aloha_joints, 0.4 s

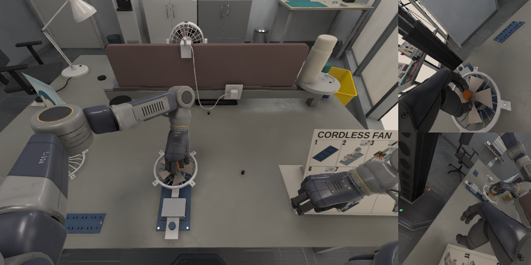R joints 103 81 -94 114 117 -83 -81, 270 -303 133, 0 0 -100, 0 100 0, 34, tips 15 22 125, 24 71 125, 6 71 125, -10 40 66, -21 39 60. L joints 13 83 -95 61 112 -109 -135, 435 82 98, 0 -1 -100, 99 -12 0, 31, tips 15 -24 124, 23 -70 125, 6 -70 126, -10 -41 65, -21 -39 59. Torso joints 514. Base. Head 0 48. Camera 112 -2 623, 67 0 -74, 0 -100 0
[0.222, 1.440, -1.664, 1.072, 1.950, -1.898, -2.359, 0.32, 0.015, -0.024, 0.124, 0.023, -0.070, 0.125, 0.006, -0.070, 0.126, -0.010, -0.041, 0.065, -0.021, -0.039, 0.059, 1.803, 1.419, -1.649, 1.994, 2.037, -1.443, -1.422, 0.35, 0.015, 0.022, 0.125, 0.024, 0.071, 0.125, 0.006, 0.071, 0.125, -0.010, 0.040, 0.066, -0.021, 0.039, 0.060, 0.514, 0.000, 0.000, 0.000, -0.001, 0.836]

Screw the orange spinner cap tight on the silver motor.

[0.400, 1.392, -1.601, 1.172, 2.027, -1.704, -1.921, 0.33, 0.015, -0.023, 0.124, 0.023, -0.070, 0.125, 0.006, -0.070, 0.126, -0.010, -0.040, 0.066, -0.021, -0.039, 0.059, 1.803, 1.419, -1.648, 1.996, 2.038, -1.444, -1.420, 0.35, 0.015, 0.023, 0.124, 0.024, 0.071, 0.125, 0.006, 0.071, 0.125, -0.010, 0.040, 0.066, -0.021, 0.039, 0.059, 0.513, 0.000, 0.000, 0.000, -0.003, 0.836]
